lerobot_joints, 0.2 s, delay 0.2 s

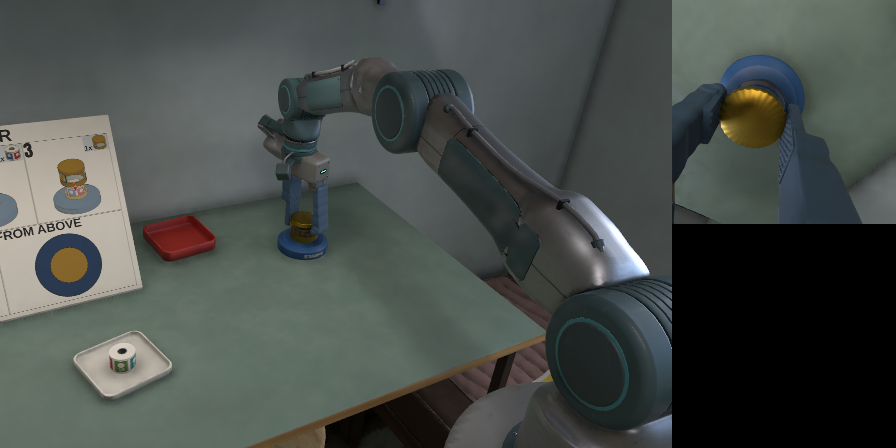R joints 8 73 40 0 67 64, 784 -103 893, -1 0 -100, 95 31 -1, 55. Torso joints 248. Base. Camera -185 537 1553, 69 -53 -50, -56 -82 11
{"j1.pos": 7.8, "j2.pos": 72.9, "j3.pos": 40.4, "j4.pos": -0.1, "j5.pos": 67.0, "j6.pos": 64.0, "grip.pos": 61, "t1.pos": 248.3, "forward.pos": 0.0, "left.pos": 0.0, "turn_left.pos": 0.0}

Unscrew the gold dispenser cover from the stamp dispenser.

{"j1.pos": 6.8, "j2.pos": 69.2, "j3.pos": 48.3, "j4.pos": 0.0, "j5.pos": 62.9, "j6.pos": 19.1, "grip.pos": 50, "t1.pos": 248.2, "forward.pos": 0.0, "left.pos": -0.1, "turn_left.pos": 0.0}
